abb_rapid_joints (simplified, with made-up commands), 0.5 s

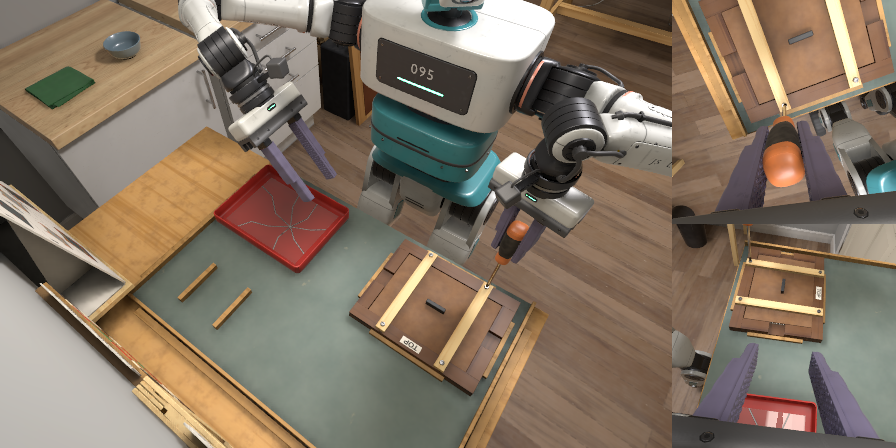R joints 107 49 -90 109 -53 63 -33, 419 -44 227, 0 67 -74, 100 0 0, 54. L joints 125 70 -99 128 115 -102 -132, 315 284 181, 0 0 -100, -21 -98 0, 29. Torso joints 378. Base. Camera 800 295 798, -46 -37 -81, -59 80 -2
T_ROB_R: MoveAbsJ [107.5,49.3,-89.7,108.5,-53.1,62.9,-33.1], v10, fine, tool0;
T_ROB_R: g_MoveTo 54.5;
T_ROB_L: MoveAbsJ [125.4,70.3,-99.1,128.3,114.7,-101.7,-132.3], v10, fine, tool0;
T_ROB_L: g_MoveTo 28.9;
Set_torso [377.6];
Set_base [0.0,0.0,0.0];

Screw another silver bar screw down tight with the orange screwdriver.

T_ROB_L: MoveAbsJ [125.4,70.4,-98.9,128.3,114.8,-101.8,-129.4], v10, fine, tool0;
T_ROB_L: g_MoveTo 0.0;
